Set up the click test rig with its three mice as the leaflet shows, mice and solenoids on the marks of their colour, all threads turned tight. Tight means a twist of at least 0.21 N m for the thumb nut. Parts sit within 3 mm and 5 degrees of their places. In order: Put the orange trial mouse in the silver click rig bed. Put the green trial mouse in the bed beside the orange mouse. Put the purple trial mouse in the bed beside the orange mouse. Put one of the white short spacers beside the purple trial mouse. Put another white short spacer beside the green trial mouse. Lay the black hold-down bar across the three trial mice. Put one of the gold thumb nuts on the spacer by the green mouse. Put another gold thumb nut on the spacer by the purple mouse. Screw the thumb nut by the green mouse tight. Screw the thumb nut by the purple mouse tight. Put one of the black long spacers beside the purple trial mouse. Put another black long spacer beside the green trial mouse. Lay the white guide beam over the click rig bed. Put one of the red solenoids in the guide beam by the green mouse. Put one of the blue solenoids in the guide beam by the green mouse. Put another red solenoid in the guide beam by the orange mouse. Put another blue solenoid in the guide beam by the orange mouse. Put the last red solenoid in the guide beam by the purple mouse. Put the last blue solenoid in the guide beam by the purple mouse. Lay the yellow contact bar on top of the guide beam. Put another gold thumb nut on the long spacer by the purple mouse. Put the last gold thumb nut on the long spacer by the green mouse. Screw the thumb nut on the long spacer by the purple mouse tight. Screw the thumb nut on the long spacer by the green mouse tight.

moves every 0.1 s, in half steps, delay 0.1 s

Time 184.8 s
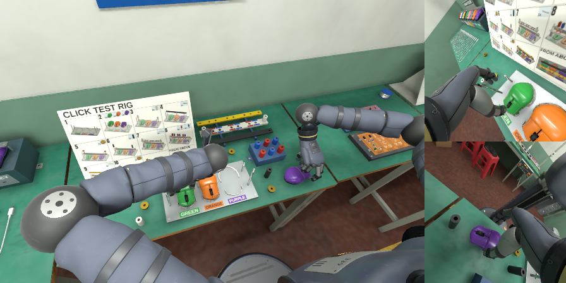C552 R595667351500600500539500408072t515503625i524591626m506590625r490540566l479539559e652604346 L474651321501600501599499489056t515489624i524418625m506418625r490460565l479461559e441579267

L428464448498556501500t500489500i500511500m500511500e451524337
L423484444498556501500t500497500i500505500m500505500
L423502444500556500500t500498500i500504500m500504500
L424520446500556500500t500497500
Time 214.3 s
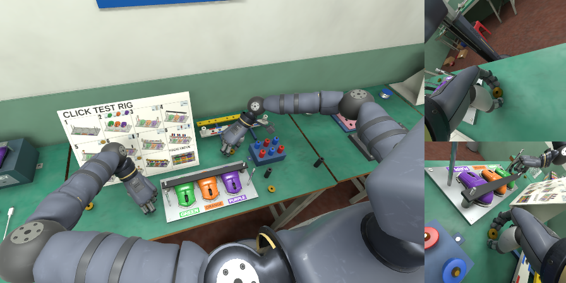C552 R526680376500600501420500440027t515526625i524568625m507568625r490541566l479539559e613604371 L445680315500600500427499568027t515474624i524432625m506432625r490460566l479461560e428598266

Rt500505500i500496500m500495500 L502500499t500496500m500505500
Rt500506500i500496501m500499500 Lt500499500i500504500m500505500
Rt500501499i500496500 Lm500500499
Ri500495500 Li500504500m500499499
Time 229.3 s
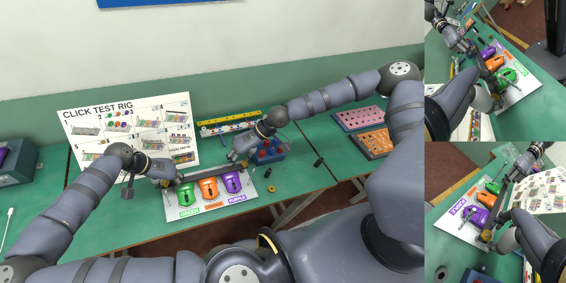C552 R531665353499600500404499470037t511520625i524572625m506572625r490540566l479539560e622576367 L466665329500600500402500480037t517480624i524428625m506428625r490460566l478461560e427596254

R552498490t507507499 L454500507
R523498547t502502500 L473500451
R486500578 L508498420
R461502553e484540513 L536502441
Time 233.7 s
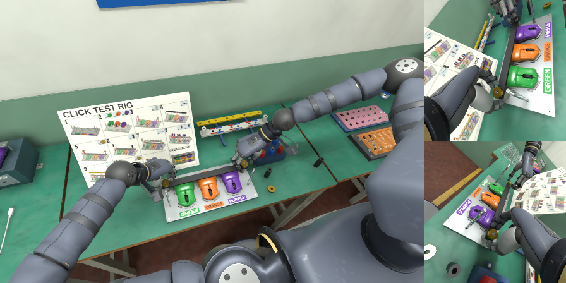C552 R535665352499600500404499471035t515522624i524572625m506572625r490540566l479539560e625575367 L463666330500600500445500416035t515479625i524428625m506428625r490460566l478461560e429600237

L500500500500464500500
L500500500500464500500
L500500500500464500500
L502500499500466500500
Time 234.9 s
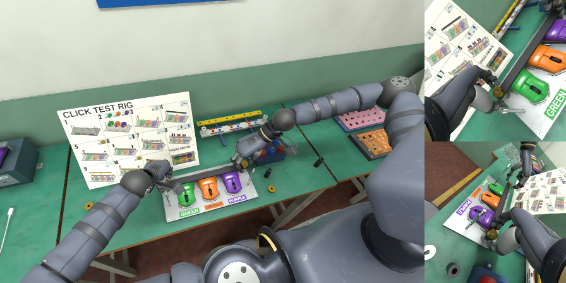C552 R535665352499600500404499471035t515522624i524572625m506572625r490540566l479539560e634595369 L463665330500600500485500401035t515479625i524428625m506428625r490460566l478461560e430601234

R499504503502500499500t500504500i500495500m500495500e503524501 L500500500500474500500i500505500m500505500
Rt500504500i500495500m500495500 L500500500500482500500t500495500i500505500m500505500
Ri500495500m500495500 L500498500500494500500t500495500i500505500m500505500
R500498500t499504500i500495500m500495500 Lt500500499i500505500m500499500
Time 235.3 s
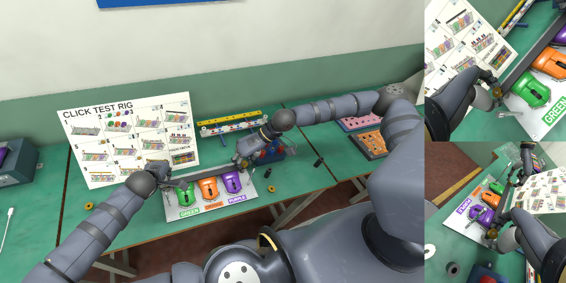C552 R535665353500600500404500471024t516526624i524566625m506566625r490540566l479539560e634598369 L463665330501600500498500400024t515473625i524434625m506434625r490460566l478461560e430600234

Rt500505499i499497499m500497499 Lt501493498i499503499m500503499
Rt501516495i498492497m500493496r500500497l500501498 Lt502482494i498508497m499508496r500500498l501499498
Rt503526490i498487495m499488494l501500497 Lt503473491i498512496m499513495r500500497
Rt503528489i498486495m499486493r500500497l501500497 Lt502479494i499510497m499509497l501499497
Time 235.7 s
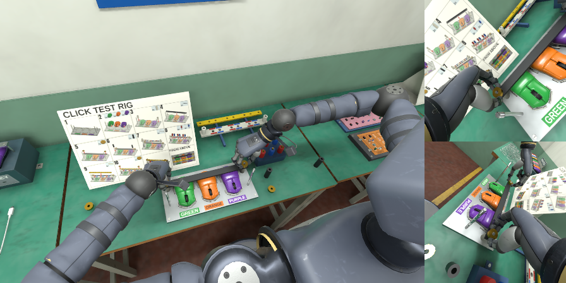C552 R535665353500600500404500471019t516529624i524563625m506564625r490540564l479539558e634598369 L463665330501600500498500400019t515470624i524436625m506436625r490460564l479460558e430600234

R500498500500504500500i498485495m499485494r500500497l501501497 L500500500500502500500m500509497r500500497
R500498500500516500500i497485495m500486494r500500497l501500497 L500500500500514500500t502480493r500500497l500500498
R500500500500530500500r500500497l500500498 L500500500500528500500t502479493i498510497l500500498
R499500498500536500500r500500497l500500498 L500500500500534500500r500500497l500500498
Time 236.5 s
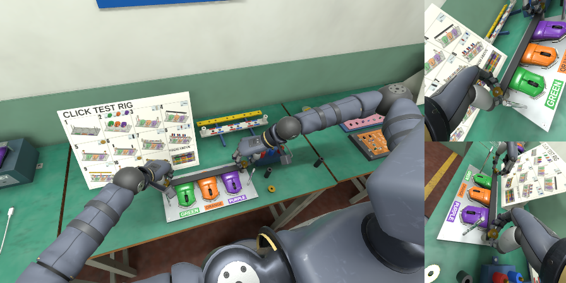C552 R535665352500600500400500505017t512530623i525562625m506563625r490541558l479540553e635597369 L463665330500600500465500406018t518469624i524436625m506436625r490459558l478459553e430600234

R500500500499538498500t508527489r499501499l500501499 L500500500500534500500r500499498l500499498
R500502500500538500500 L500502500500536500500
R501500502500538500500t510528489r500501499l500501499 L501500502500536500500t496473489r500498499e495490521
R500500500500536500500 L501500502500536500500
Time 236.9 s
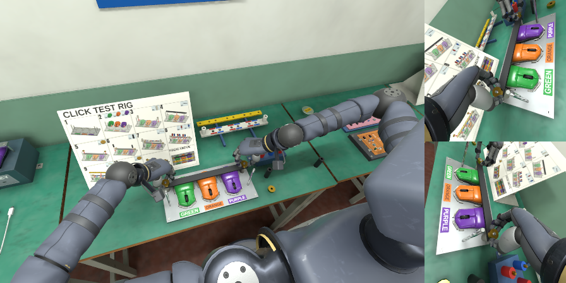C552 R535665352500600500405500532017t511530623i525561625m506563625r490542557l478541551e634600369 L463665330500600500443500418017t519469624i524437625m506437625r490458556l478458551e429601236

R499502503500536500500 L501502502500536500500
R501502502500538500500t512528490r499501499 L501500502501536502500
R500500500500538500500 L501502502500536500500t493473489
R499500498499538498500t514528489i496485494e466508505 L499502503500536500500e496486530
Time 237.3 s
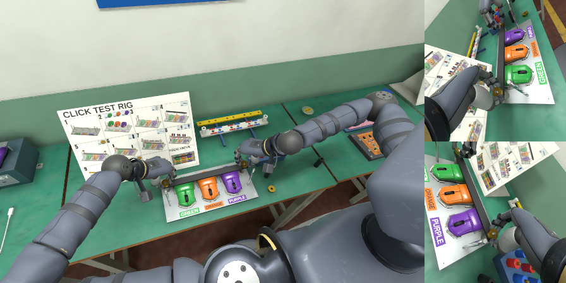C552 R535665353499600500417499556017t510531623i525562625m506563625r490542556l478542551e630604370 L463665331500600500424500435017t521469624i524437625m506438625r490457556l478458551e428599241

R499502498499536498500 L500502500500536500500
R498502496500536500500 L498502501500536500500t491473489i498514495m500510496
R498502496500538500500t517528489 L501502502500534500500
R496502497499538498500e458508503 L501502502500522500500
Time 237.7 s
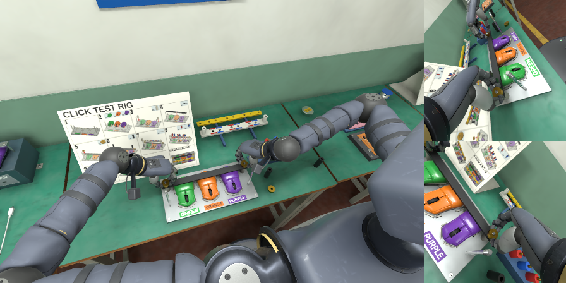C552 R535665353499600501438499579017t509530623i523562625m506563625r489543556l478542551e622607370 L463666330500600500409500459017t520470624i525437625m506438625r490457556l478458551e427597249

R496502497499534498500 Lt490473488i497513495e501496511
R498502496499520498500t519529488
Lt489473489i497512496
R495502496
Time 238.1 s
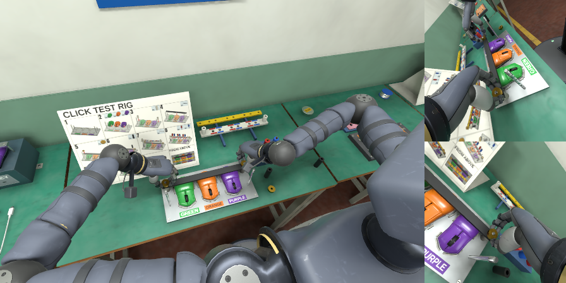C552 R535665353500600501451499587016t508531623i524563625m506561624r489543556l478542551e618608370 L463666330501600499407500462017t519470624i524438625m506437625r490457556l478458551e427597250

Rt520528488i497483494m500490496
Rt513521493i498488496m500493497 L497500504501500502500t493480493i499508497m500508497
R495500496t505506499i499496499m500498499 Lt497494498i500502499m500502499
R495494496t500499500i500501500m500501500 L497494504t500501500i500499500m500499500
R495474496t501498500i499502500m500502500 L497474504t500502500i500498500m500498500
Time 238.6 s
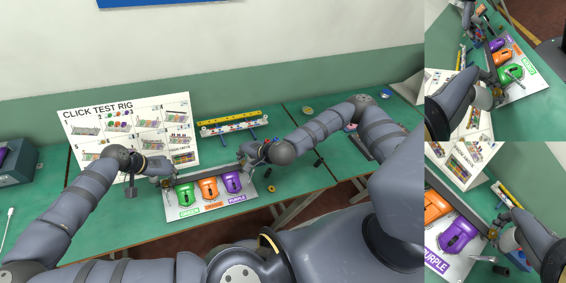C552 R535665353500600500452500587018t507530623i524564625m506562625r489543556l478542551e618608370 L463665330500600499407500462019t520471624i525436625m505436625r490457556l478458551e427597250

R497456495t501497500i500504500m500503500 L499456503t499503500i499497500m500497500
R500468496t502496500i500505500m500504500r500500501 L500466500t499504500i500496500m500496500
R501490497t503492501i500508500m500509501r501497503l500499501 Lt497508500i500493500m500492500r500501502l500500503
Rt505493501r500498506l501498505 Lt497506500i500494500m501494500r500502506l500501504
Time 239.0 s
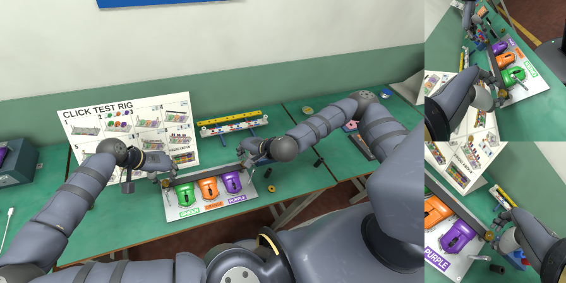C552 R535659352500600500451500587026t509526623i524568625m506566625r490542556l478542551e617605371 L463659331500600500407500462027t519475624i524433625m505433625r490457556l478458551e428596249

Rt505495501r500499504l500499504 Lt497504500m501496500r500502504l501502506
Rr500500506l500499503 Lt498501500r500502506l501501503
R504496500500498500500t502503500m501499500r500500505l501499505 L504496500t498499500i500499500r500501506l501502505
R515480503500490500500t501508499i500497499m500497499l501499504 L524486503t499493499i499502500m500502499r500500504l501501503
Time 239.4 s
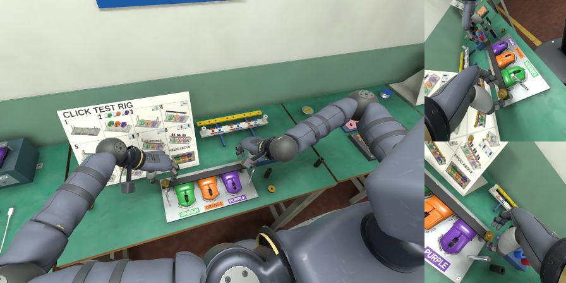C552 R535659352500600500451500587037t514521624i524573625m506572625r490540564l478539556e617604371 L463659331500600500407500462037t516479624i524427625m506427625r490460564l479460557e428596249

R535468506500480500500t501503500i500497500m500498500r500500502 L550474509t499497500i500502500m500502500r500500502
R567474509500468500500t501504499m500498499e610472492 L582470516500498500500t500494499i500502500m500503500
R595484514500458500500t500498501m500500501e652478473 L605472520t500502501i500499501m500499501e500472546
R613498515498454501500e677488448 L616476523500498500500t500495500i500502500m500502500r500500499l500500499
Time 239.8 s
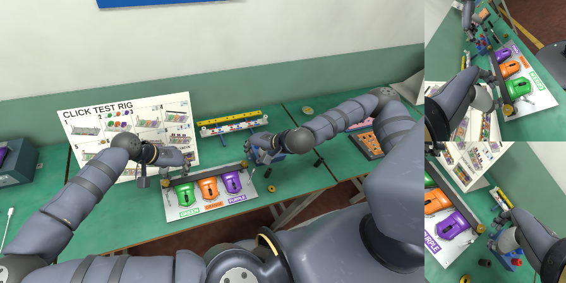C552 R544654354501600501436500577029t515526624i524570625m506570625r490540566l479539559e630601370 L476654333500600500408500461029t515474624i524429625m506430625r490460566l479461559e427595252

R621508516498452501500m500501500 L618478524500496500500t500503500i500501500m500500501r500500501l500500501
R621516516500450500500t500499500 L617482522t500502500r500500501
R617516518500454500500 L616482520m500499500l500500501
R617516518500468500500 L616482520502496499500e530458595
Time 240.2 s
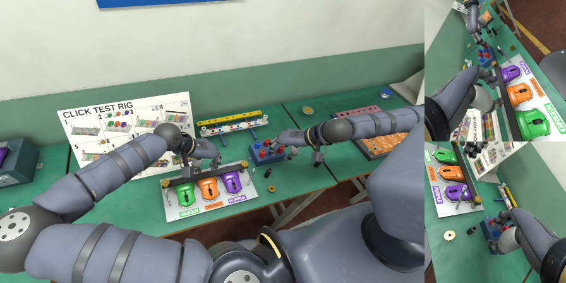C552 R570656357500600500413500549032t515524625i524570625m506571625r490540566l479539559e668599354 L501650338499600499408499460031t515476624i524430625m506430626r490460566l479461560e429587268

R617518518500484500500 L617480522e545448603
R619518517500494500500 L617480522499496498500e554446603
R619518517 L617484522e568448602
R609518515 L616488523502496499500
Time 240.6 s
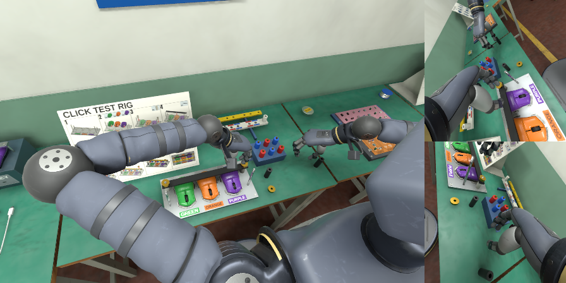C552 R599660361500600500408500540032t515523624i524570625m506571625r490540566l479539559e693600321 L530645343500600499409499458032t515476624i524430625m506429625r490460566l479461560e442574296

R596516513 L616498523
R570510512 L610518522
R545506507500498500500 L596542520499496498500e591492582
R520504503 L568564515
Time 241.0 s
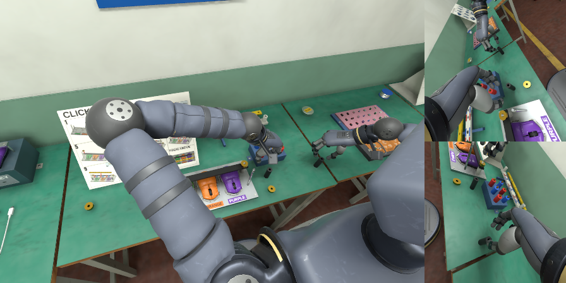C552 R614663363500600500408500539032t515523624i524570625m506571625r490540566l479539559e698600308 L551647347499600500410499457032t515476624i524430625m506429625r490460566l479461560e457569311

L542574509
L518564504502498499500
L504544503
L498522501
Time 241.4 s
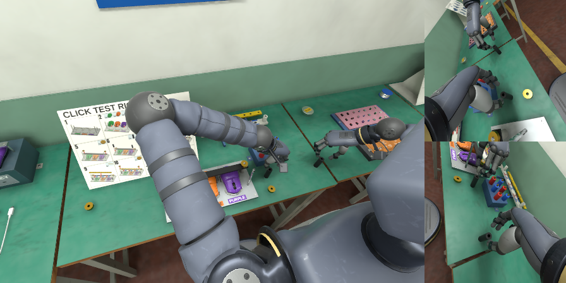C552 R615663363500600500408500539032t515523624i524570625m506571625r490540566l479539559e698600306 L560662349500600499411500455032t515476624i524430625m506429625r490460566l479461560e469576323

hold
hold
hold
R501518502 L500518500
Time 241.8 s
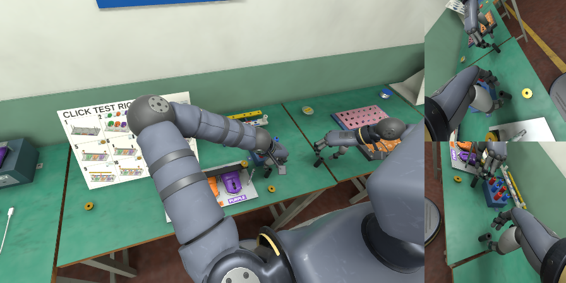C552 R615663363500600500408500539032t515523624i524570625m506571625r490540566l479539559e698600306 L560663349500600500411500455032t515476624i524430625m506429625r490460566l479461560e469577324

R503538501501500497500t500505500i500496500m500497500 L500538500t500496500i500504500m500504500
R501542502i500495500m500496500 L500542500t500495500m500505500e501538511
R500534500t500505500i500495500m500496500 L500534500i500504500m500505500e499528507
R500520500t500505500i500495500m500496500 L500520500t500496500i500504500m500505500e500518504
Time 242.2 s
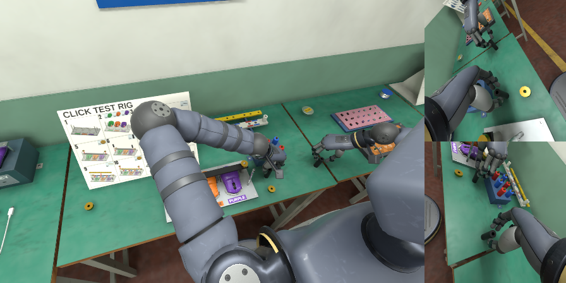C552 R616671363501600500408501539023t515528624i524566625m506567625r490540566l479539559e698600308 L560671349500600500411500455023t515472624i524434625m506434625r490460566l479461560e469584326

Rt500504500i500495500m500496500 Lt500497500i500504500m500505500e498506501
Rt500504500i500495500m500496500 Lt500496500i500505500m500505500
Rt500505500i500495500m500496500 Li500505500m500505500
Rt500500499i500499500m500496501 Lt500496500i500505500m500505500
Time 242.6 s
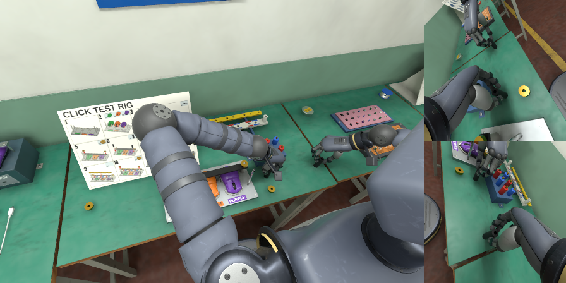C552 R616672363501600500408501539015t515532625i524561626m506562625r490540566l479539559e698600309 L560672349500600500411500455015t515469624i524439625m506439626r490460566l479461560e469585326

Rt500500499m500496500 Lt500501500i500505500m500500499
Ri500500499m500495500 Li500503500m500499499
Rm500494500 Lt500494498i499501499m500504498r500500499l500500499
Rt501503499i500497499m500499499 Lt501488497i499502498m500506498r500500497l500500497
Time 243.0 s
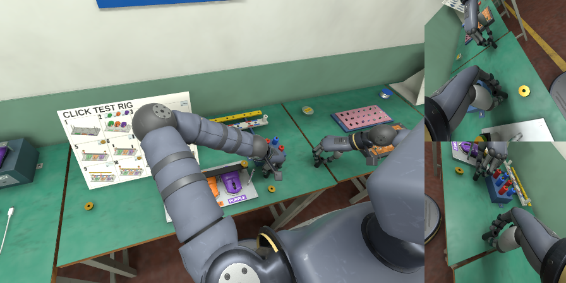C552 R616672363501600500408501539014t515530624i524561625m506558626r490540566l479539559e698600309 L560672349500600500411500455014t515470624i524442626m506440625r490460566l479461560e469585326

Rt501508498i499495499m500499498r500500498l500501499 Lt501492498i499501499m500504499
Rt501510498m500499498r500500497l501500497 Lt501492498i500502499m500504499r500500497l501500497
Rt501508498l501500497 Li500503499r500500497l501499497
R499496498m500497499r500500497l501500497 L499496498t500491498i499504499m499506498
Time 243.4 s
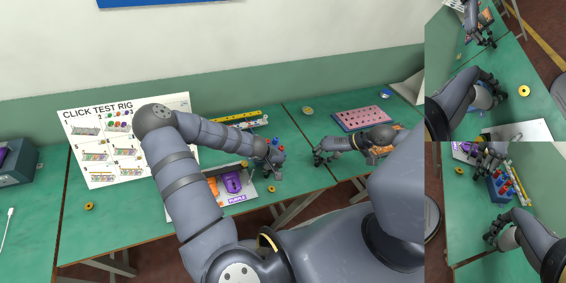C552 R616672363501600500408501539012t515532624i524561625m506558625r490540564l479539557e698600309 L560672349500600500411500455012t516468624i524441625m507440625r491460563l479461557e469585326

R499472498r500500497 L499474498r500500497l500500498
R500444500i499495499l500500498 L500444500r500500497l500500498e502448487
R500414500t500506499r500500497l500500498 L500414500l500500498e501422477
R496392497 L499394498t500490497r499499498l500499498e497412465
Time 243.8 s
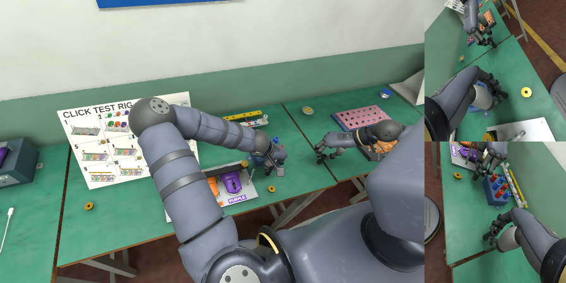C552 R616661364501600501408500539012t515532624i524560626m506558625r490540560l479539554e698600306 L560661349500600500411500455012t515468624i523442625m506441625r491460559l479460553e469575323

R488384495t500507498i499495498r500501497l500501498 L490386494r499499498l500499498e484420454
R476386490t501509497i499495498 L476390490500498500500e466442446
R455394484498500501500t501511497i499494498m500497499 L455400484t500489497i500505498m500506497r500499499l500499499e445468437
R433408478r500501499l500501499 L435414477499500498500t500488497m500507497e427488426
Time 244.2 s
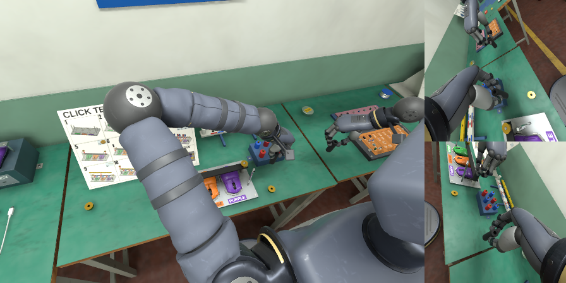C552 R612639362501600501408500539012t514532624i524560625m506558625r490541558l479540552e698600306 L556640348500600501411500454012t515468624i523442625m506441625r490459557l478459552e465563315

R414428472500500500500m500496498 L415438469r500498499e417508416
R400448468t502508498i499494498m500497498l500501499 L400462464i499504499e413526409
R391468464t501506499i499495499m500497499r499501499 L392484461e414540401
R387482462t501506498m500498499e431452607 L389498461e421552398
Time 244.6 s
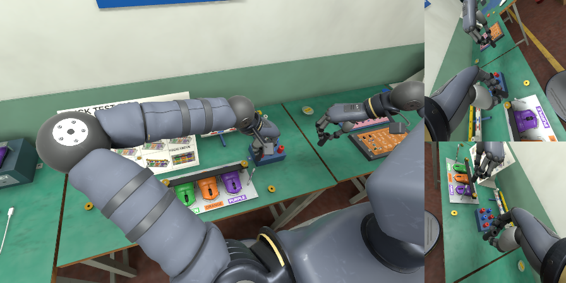C552 R593625356501600501408500539012t514532624i524560625m506558625r490541557l478541551e692595324 L537627341501600501411501454011t515468624i524442625m506441625r490457556l478458551e448564297

R387490462t501507498r499502499e416448604 L388506459e429562393
R387492462e400448601 L388508459500500500500e443562385
R386496460499500503500e386450592 L388510459e459560383
R387498462 L388510459
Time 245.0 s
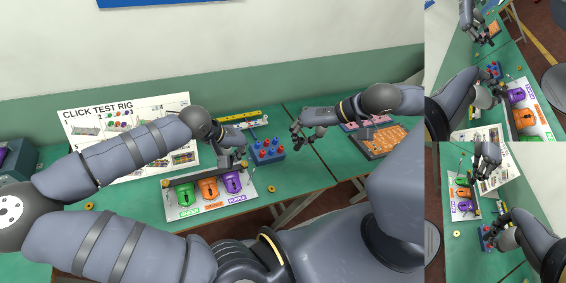C552 R565622347500600501408500539012t514532624i524560626m507558625r489543556l478542551e667582352 L511628331502600501411502454011t515468624i524442625m506441625r490457556l478458551e430579266

R389510461 L389510461
R395526462i499495498 L389510461
R417544470501500502500t501508498 L389512461
R444558481t502509498i499494498m499497499 L390512462
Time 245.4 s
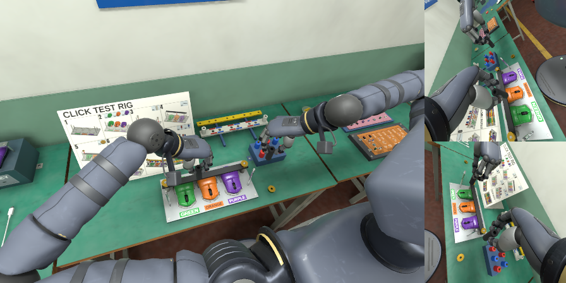C552 R545626340500600501408500539012t514532624i524560626m507558625r489543556l478542551e645577363 L490630324502600501411502454011t515468624i524442625m506441625r490457556l478458551e428590249

R474556489t502511497m499496499e457524517 L400516464
R491542496e480520509 L415520469
R500522500t501509498i499493498e495512503 L443526479498500501500
Rt501507498i499494498m500498499 L470528491
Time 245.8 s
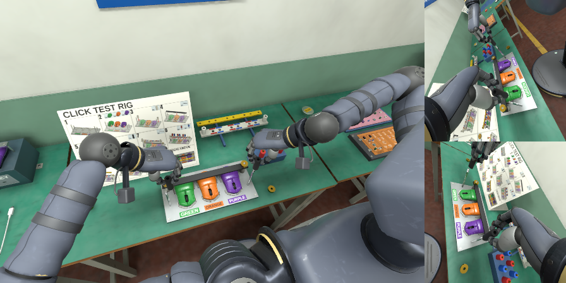C552 R539637338499600501408499539011t514532624i524560626m506558625r489543556l478542551e633581367 L469634316502600502411503455011t515468624i524442625m506441625r490457556l478458551e431601231

L489520497
hold
R502500499
hold
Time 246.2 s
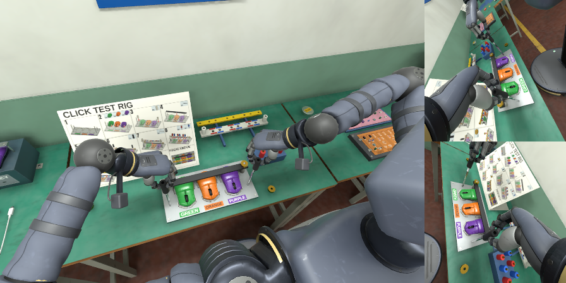C552 R540637338499600501408499539012t514532624i524560625m506558625r489543556l478542551e634581367 L468637316502600501411502455011t515468624i524442625m506441625r490457556l478458551e431601231

L500500500501500502500
R501502502498500505500 L500502500504500503500
R502506504496502509500 L501506502506500506500
R502508504 L503508501505500504500
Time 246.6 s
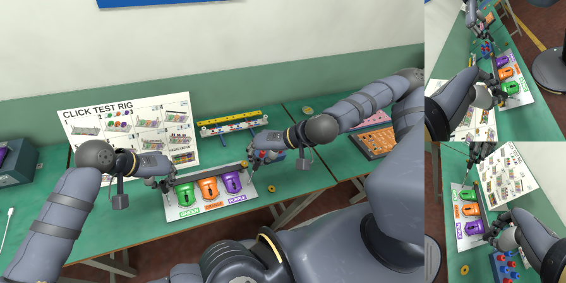C552 R539637338497600500408497539012t514532624i524560625m506558625r489543556l478542551e635582367 L467637316500600503411502455011t515468624i524442625m506441625r490457556l478458551e431601230

R501510502 L502510499
R500512500 L499512498
R499510498 L497510499
L500504500
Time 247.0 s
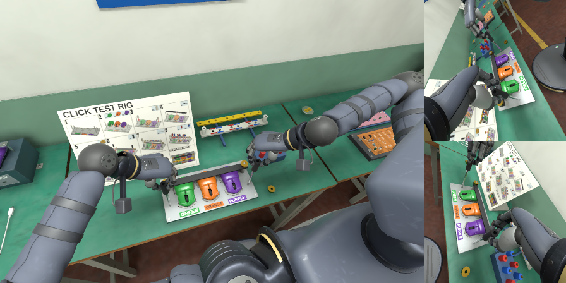C552 R540640338495600499408496540012t514532624i524560625m506558625r489543556l478542551e636585367 L467639316499600504411501455011t515468624i524442625m506441625r490457556l478458551e431602229

Lm500508496
hold
R500500500 L500500500
R500510500 L500510500
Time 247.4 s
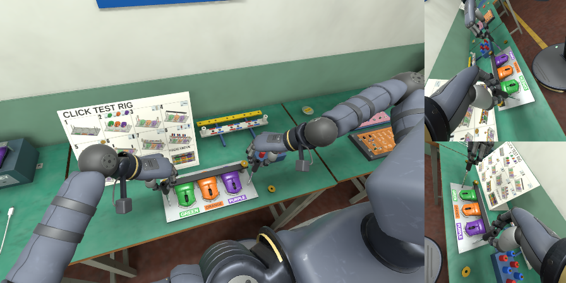C552 R540640338495600499408496540012t514532624i524560625m506558625r489543556l478542551e636586368 L468640316499600504411501455011t515468625i524442625m506441625r490457556l478458551e432602229

R500530500 L500530500
R500548500 L500548500
R500560500 L500560500
R500564500e493544504 L500564500
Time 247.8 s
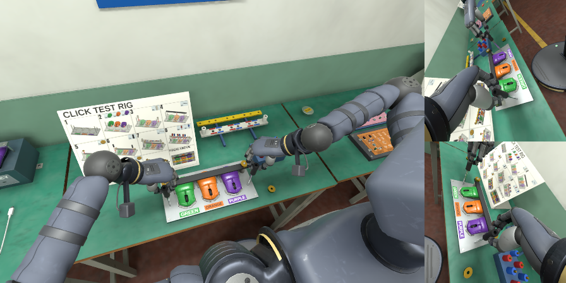C552 R540647338495600499408496540012t514532624i524560625m506558625r489543556l478542551e635590368 L468647316499600504411501455011t515468625i524442625m506441625r490457556l478458551e432602229

R500564500e495546503 L500564500
R500564500e498546501 L500564500e502504499
R500562500e500546500 L500562500e498496508
R500554500e500538500 L500552500
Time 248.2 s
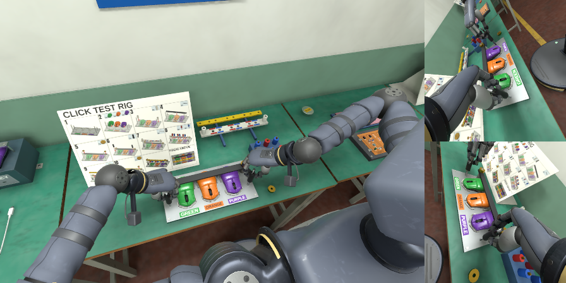C552 R539661338495600499408496540012t514532624i524560625m506558625r489543556l478542551e634600369 L468661316499600504411501455011t515468625i524442625m506441625r490457556l478458551e432603229

R500540500 L500538500
R500524500 L500524500
hold
hold
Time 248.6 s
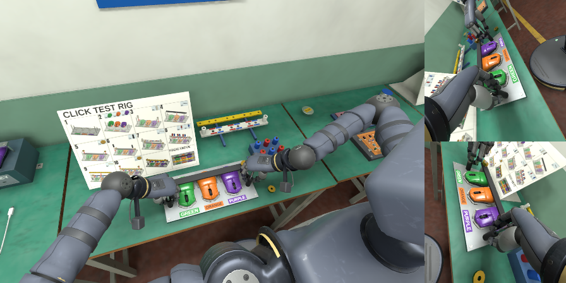C552 R539669338495600499408496540012t514532624i524560625m506558625r489543556l478542551e634607369 L468669316499600504411501455011t515468625i524442625m506441625r490457556l478458551e431602231

hold
R500498500t501506499i499495499m500499500 Lt501491497i499503499m500506497
R500494500t501502500i500498500 L500494500t500496499i500501500m500502499
R500474500t500499500i500501500m500501500 L500476500t500501500i500499500m500499500
